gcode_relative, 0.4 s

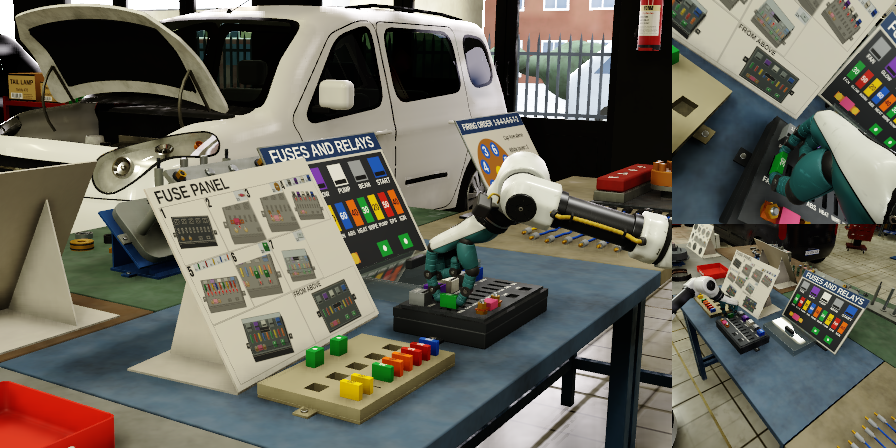R 525 -504 69, 2 -1 -100, 87 -48 2, 13, tips 15 28 124, 15 66 125, 7 45 62, -10 43 56, -22 42 51. Base. Camera 590 918 457, 8 -98 -19, -100 -8 1

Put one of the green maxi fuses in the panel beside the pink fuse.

G91 G1 X-1.1 Y-0.1 Z-5.9 A0.0 B0.0 C0.0 S0.0
